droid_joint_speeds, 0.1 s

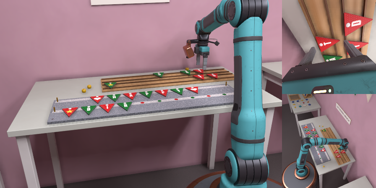R joints 20 10 99 0 71 -95, 704 -230 57, 0 0 -100, -97 25 0, 93. Camera -554 694 499, 86 -36 -38, -39 -92 -3

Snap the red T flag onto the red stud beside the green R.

[-0.01, 0.04, 0.11, 0.00, -0.15, 0.01, 0.16]
